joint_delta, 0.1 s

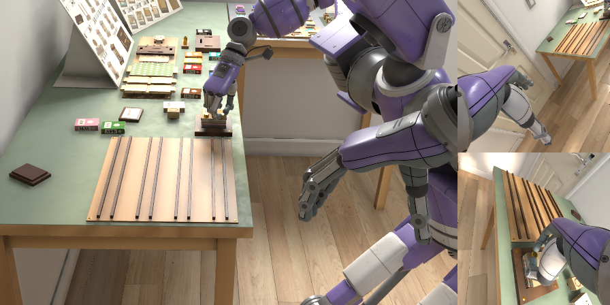R joints 90 129 -86 116 143 -43 -77, 257 -476 35, 0 0 -100, 83 56 0, 5, tips 18 32 106, 18 61 109, 6 44 70, -10 41 61. L joints 139 77 -58 97 116 -100 -15, 421 340 323, 0 -1 -100, -67 75 0, 96, tips 15 12 123, 21 -106 124, 4 -106 125, -13 -107 122. Torso joints 307. Base. Camera 759 738 676, -35 -80 -49, -93 38 4

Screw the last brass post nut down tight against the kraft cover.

R500499500500500501500501t493500500i506499500m500500500r500500500
